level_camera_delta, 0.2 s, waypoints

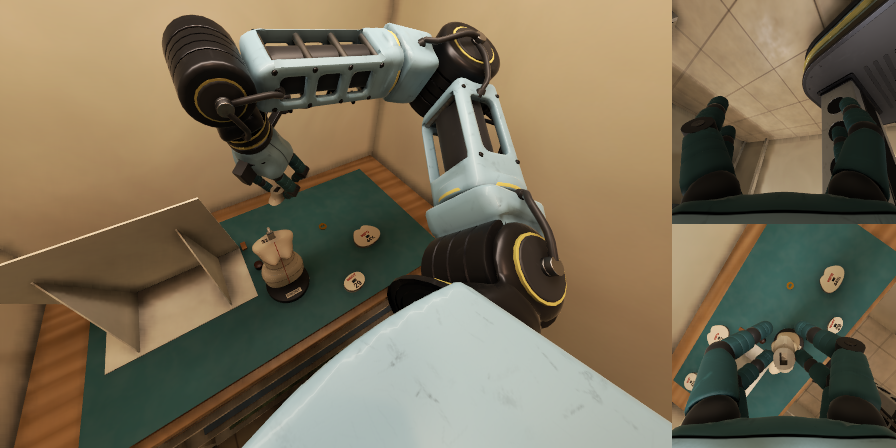R -102 275 330, 6 91 41, 92 10 -38, 22, tips 19 -19 131, 19 19 131, -19 19 131, -19 -19 131. L -109 973 -374, 39 90 -20, 8 19 98, 112, tips 19 66 131, 19 -66 131, -19 -66 131, -19 66 131. Base. Head -46 50. Camera 1478, 0 77 64, 100 0 0

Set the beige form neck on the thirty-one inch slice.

R493516487500525500501t500500500i500500500m500493498r500507498 B500500500
